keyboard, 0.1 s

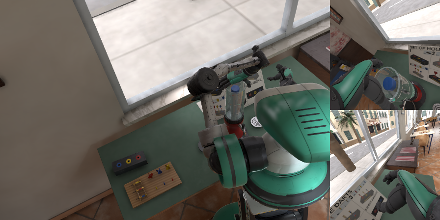R 407 1197 1083, -43 64 63, 82 0 57, 63, tips 15 8 124, 24 85 126, 7 86 125, -10 40 66, -22 39 59. L 175 1110 955, 1 100 1, 99 -1 -17, 96, tips 15 21 118, 21 -115 118, 4 -116 120, -12 -117 116, -28 -113 96. Base. Camera 2325, -12 79 60, 99 15 0

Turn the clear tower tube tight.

L> a1 s1 q11
